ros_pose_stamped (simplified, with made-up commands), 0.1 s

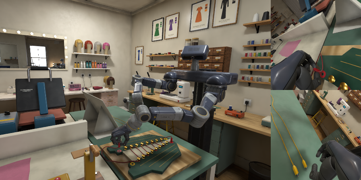R 429 -161 954, 0 0 -100, -78 -63 0, 11, tips 17 28 106, 17 65 107, 7 43 74, -10 40 66, -21 39 59. L 723 86 946, 4 -5 -100, -75 66 -7, 0, tips 18 -35 106, 19 -56 108, 7 -45 63, -10 -43 56, -22 -42 51. Base. Camera 1050 762 1380, -52 -84 -17, -85 53 3
right_pose: {position: {x: 0.4293, y: -0.1606, z: 0.9541}, orientation: {x: 0.903, y: -0.429, z: -0.001, w: 0.001}}
right_gripper: {position: 0.0109}
right_thumb: {thumb_x: 0.0172, thumb_y: 0.0284, thumb_z: 0.1064}
right_index: {index_x: 0.0175, index_y: 0.0653, index_z: 0.1074}
right_middle: {middle_x: 0.0066, middle_y: 0.0432, middle_z: 0.0742}
right_ring: {ring_x: -0.0098, ring_y: 0.0403, ring_z: 0.0661}
right_little: {little_x: -0.0214, little_y: 0.0392, little_z: 0.0593}
left_pose: {position: {x: 0.7229, y: 0.0864, z: 0.9457}, orientation: {x: -0.410, y: 0.911, z: -0.032, w: 0.009}}
left_gripper: {position: 0.0004}
left_thumb: {thumb_x: 0.0178, thumb_y: -0.0351, thumb_z: 0.1062}
left_index: {index_x: 0.0186, index_y: -0.0559, index_z: 0.1083}
left_middle: {middle_x: 0.0065, middle_y: -0.0451, middle_z: 0.0627}
left_ring: {ring_x: -0.0100, ring_y: -0.0430, ring_z: 0.0556}
left_little: {little_x: -0.0218, little_y: -0.0416, little_z: 0.0506}
base: {forward: 0.0000, left: 0.0000, turn_left: 0.000}

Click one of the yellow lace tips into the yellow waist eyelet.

right_pose: {position: {x: 0.4299, y: -0.1614, z: 0.9540}, orientation: {x: 0.903, y: -0.430, z: -0.002, w: 0.000}}
right_gripper: {position: 0.0112}
right_thumb: {thumb_x: 0.0172, thumb_y: 0.0285, thumb_z: 0.1064}
right_index: {index_x: 0.0173, index_y: 0.0656, index_z: 0.1073}
right_middle: {middle_x: 0.0066, middle_y: 0.0433, middle_z: 0.0743}
right_ring: {ring_x: -0.0099, ring_y: 0.0403, ring_z: 0.0656}
right_little: {little_x: -0.0208, little_y: 0.0393, little_z: 0.0587}
left_pose: {position: {x: 0.7232, y: 0.0868, z: 0.9415}, orientation: {x: -0.410, y: 0.912, z: -0.030, w: 0.009}}
left_gripper: {position: 0.0000}
left_thumb: {thumb_x: 0.0206, thumb_y: -0.0557, thumb_z: 0.0925}
left_index: {index_x: 0.0234, index_y: -0.0360, index_z: 0.0924}
left_middle: {middle_x: 0.0066, middle_y: -0.0443, middle_z: 0.0632}
left_ring: {ring_x: -0.0102, ring_y: -0.0433, ring_z: 0.0554}
left_little: {little_x: -0.0213, little_y: -0.0416, little_z: 0.0506}
